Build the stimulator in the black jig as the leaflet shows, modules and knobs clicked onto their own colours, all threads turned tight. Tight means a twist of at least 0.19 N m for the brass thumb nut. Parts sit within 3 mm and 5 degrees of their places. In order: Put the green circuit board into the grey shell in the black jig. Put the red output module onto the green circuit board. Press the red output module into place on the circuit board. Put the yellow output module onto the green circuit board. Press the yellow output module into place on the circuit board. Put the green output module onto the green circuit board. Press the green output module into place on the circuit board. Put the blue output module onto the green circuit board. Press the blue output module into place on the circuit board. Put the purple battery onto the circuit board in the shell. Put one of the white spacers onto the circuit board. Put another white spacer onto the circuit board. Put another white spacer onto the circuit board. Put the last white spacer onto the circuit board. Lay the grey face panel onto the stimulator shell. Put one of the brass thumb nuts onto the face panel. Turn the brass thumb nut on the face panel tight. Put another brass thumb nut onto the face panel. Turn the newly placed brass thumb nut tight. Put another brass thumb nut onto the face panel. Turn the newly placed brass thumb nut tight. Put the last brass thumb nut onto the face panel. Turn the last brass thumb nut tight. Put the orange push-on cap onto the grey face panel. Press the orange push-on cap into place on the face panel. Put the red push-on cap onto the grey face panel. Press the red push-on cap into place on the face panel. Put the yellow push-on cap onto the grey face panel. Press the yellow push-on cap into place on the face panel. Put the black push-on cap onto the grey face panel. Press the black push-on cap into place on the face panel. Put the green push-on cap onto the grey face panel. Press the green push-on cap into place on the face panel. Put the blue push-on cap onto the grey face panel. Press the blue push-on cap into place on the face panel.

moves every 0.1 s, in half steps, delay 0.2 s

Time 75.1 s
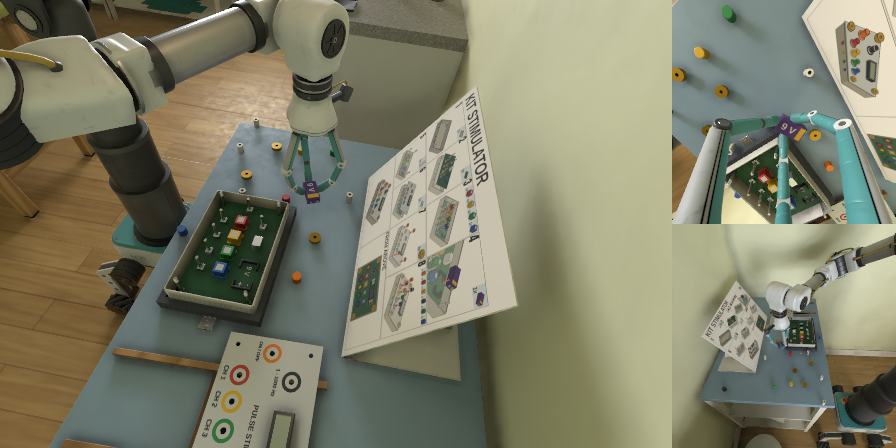C552 R494620364501600500521500402022t500487698i516509700m482510700e414546312

R414498367500540500500e388448421
R422502378498534501500
R432510398499528503500
R452518426499520503500t500505499i482496494
R469522453498514501500
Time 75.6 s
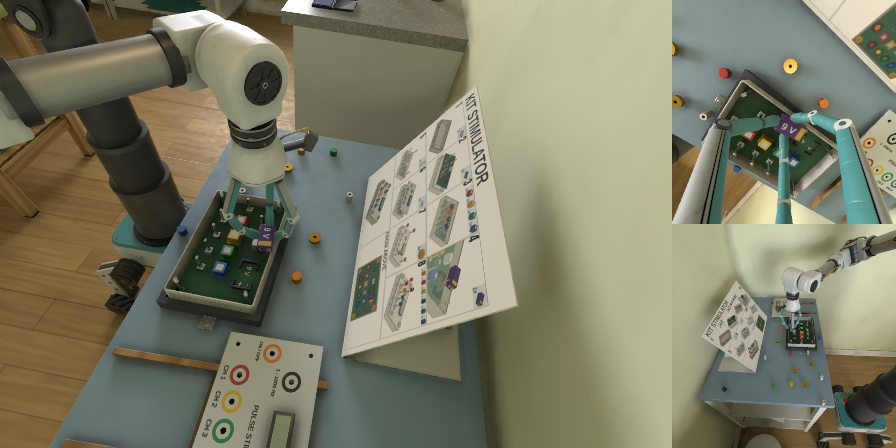C552 R477621336501600500491500400022t500487698i516509700m482510700e392537297

R483518477
hold
hold
R498498501500500500500
hold
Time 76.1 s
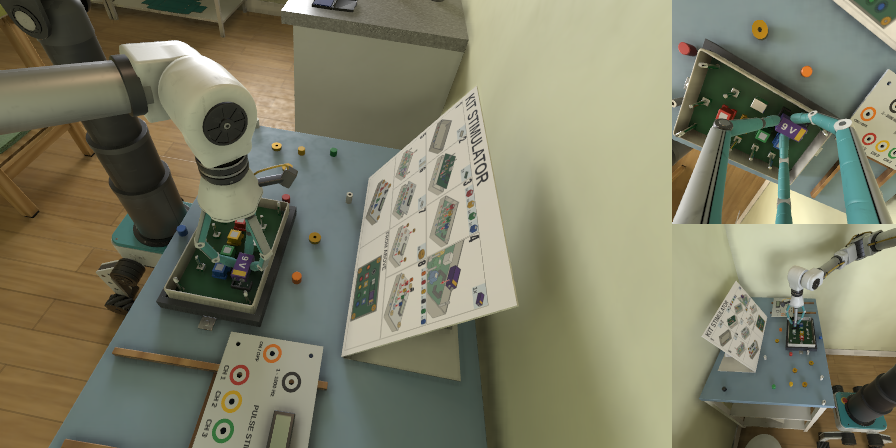C552 R471625328500600499483499401022t500487699i516509700m482510700e387536295

hold
R502500504
R505504502502500499500t500504499i481496494m519495494
R506508503
R504510503
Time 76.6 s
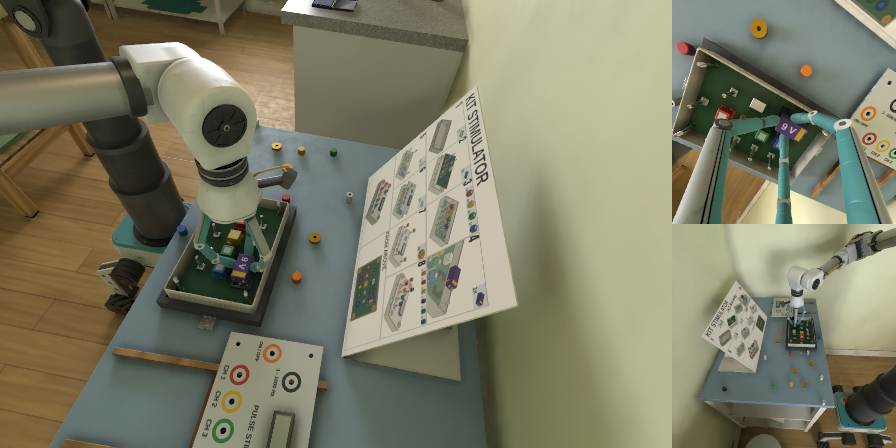C552 R472625328500600500483500401022t500487699i516509700m482510700e388536295

R499512503
R499512503t500503499i486497496m514496495
Rt500501500i495499499m505499499
Rt500499500i501500500m499500500
Rt500498500i501501500m499501500
